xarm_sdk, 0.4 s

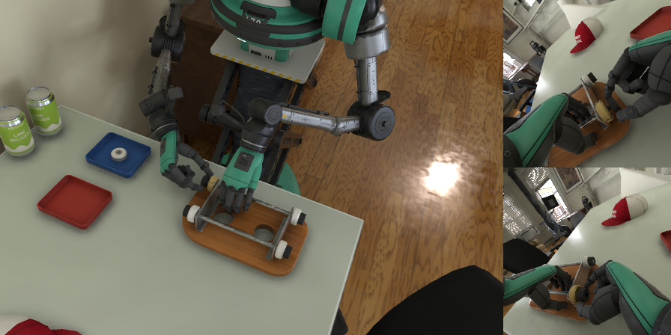R 438 27 57, -4 89 -46, 100 0 -8, 18, tips 15 24 124, 15 70 125, 7 43 74, -10 40 66, -22 39 60. L 441 102 33, 1 -1 -100, -100 0 -1, 22, tips 15 -28 124, 21 -65 126, 4 -66 126, -12 -66 122, -28 -68 109. Camera 1058 320 837, -66 -19 -73, -38 92 10
right.set_servo_cartesian([438.1, 27.0, 56.8, -170.2, -62.2, 81.3])
right.set_gripper_position(157)
right.move_thumb(15.3, 23.8, 124.0)
right.move_index(15.0, 70.1, 125.4)
right.move_middle(6.6, 43.2, 74.1)
right.move_ring(-10.2, 40.1, 66.2)
right.move_little(-21.6, 38.8, 59.6)
left.set_servo_cartesian([440.5, 101.9, 32.7, -179.6, -0.8, -89.9])
left.set_gripper_position(198)
left.move_thumb(15.1, -28.3, 124.4)
left.move_index(20.9, -65.2, 125.7)
left.move_middle(4.5, -66.0, 125.6)
left.move_ring(-12.5, -66.4, 121.7)
left.move_little(-27.7, -68.1, 109.2)

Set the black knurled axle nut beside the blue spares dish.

right.set_servo_cartesian([440.0, 27.1, 54.9, -170.0, -62.1, 81.1])
right.set_gripper_position(160)
right.move_thumb(15.3, 24.0, 123.9)
right.move_index(14.8, 69.6, 125.3)
right.move_middle(6.5, 43.3, 73.4)
right.move_ring(-10.3, 40.1, 65.9)
right.move_little(-21.3, 38.8, 59.6)
left.set_servo_cartesian([437.3, 103.0, 16.3, -180.4, -0.3, -89.9])
left.set_gripper_position(282)
left.move_thumb(14.1, -18.8, 126.0)
left.move_index(20.9, -66.2, 125.7)
left.move_middle(4.2, -66.3, 126.2)
left.move_ring(-12.5, -66.3, 121.7)
left.move_little(-27.6, -67.9, 109.2)
